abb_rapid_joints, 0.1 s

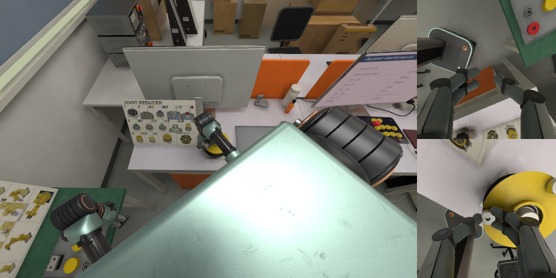R joints 0 3 96 1 -95 91, 419 -261 139, 1 -3 -100, -2 -100 3, 12, tips 0 -15 145, 12 14 146, -12 14 146. L joints -12 -3 120 -3 -108 -161, 345 230 209, 0 0 -100, 94 34 0, 24, tips 0 21 145, 12 -19 147, -12 -20 146. Torso joints 892. Base. Camera 106 -40 886, 39 -30 -87, -60 -80 0
T_ROB_R: MoveAbsJ [-0.2,2.9,96.0,1.1,-95.4,91.1], vmax, fine, tool0;
T_ROB_R: g_MoveTo 12.0;
T_ROB_R: Set_thumb [0.0,-14.8,144.6];
T_ROB_R: Set_index [11.5,14.2,145.9];
T_ROB_R: Set_middle [-11.5,14.4,145.9];
T_ROB_L: MoveAbsJ [-11.6,-2.6,120.1,-2.9,-108.4,-161.5], vmax, fine, tool0;
T_ROB_L: g_MoveTo 23.8;
T_ROB_L: Set_thumb [0.0,21.3,145.2];
T_ROB_L: Set_index [11.5,-19.3,146.8];
T_ROB_L: Set_middle [-11.5,-19.9,146.5];
Set_torso [892.2];
Set_base [0.0,0.0,0.0];

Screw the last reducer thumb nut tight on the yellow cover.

T_ROB_R: MoveAbsJ [0.0,2.9,95.8,1.1,-95.7,98.0], vmax, fine, tool0;
T_ROB_R: g_MoveTo 0.2;
T_ROB_R: Set_thumb [0.0,11.5,130.2];
T_ROB_R: Set_index [11.5,-6.1,136.3];
T_ROB_R: Set_middle [-11.5,-6.5,136.3];
T_ROB_L: MoveAbsJ [-11.6,-2.7,120.2,-3.0,-108.4,-161.5], vmax, fine, tool0;
T_ROB_L: g_MoveTo 23.7;
T_ROB_L: Set_thumb [0.0,21.2,145.4];
T_ROB_L: Set_index [11.5,-19.4,146.8];
T_ROB_L: Set_middle [-11.5,-19.8,146.5];
Set_base [0.1,0.0,0.0];
